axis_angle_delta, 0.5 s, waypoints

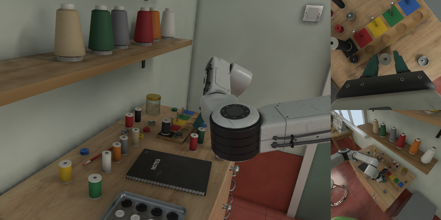R 567 -463 890, 22 -45 -87, -90 -43 0, 44. Base. Camera 975 344 1281, -29 -88 -36, -96 29 7

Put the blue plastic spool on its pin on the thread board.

position: 0.0 0.0 -0.3; rotation: -1.00 -0.08 0.03 0.5; gripper: 2.5
base: 0.0 0.0 0.0
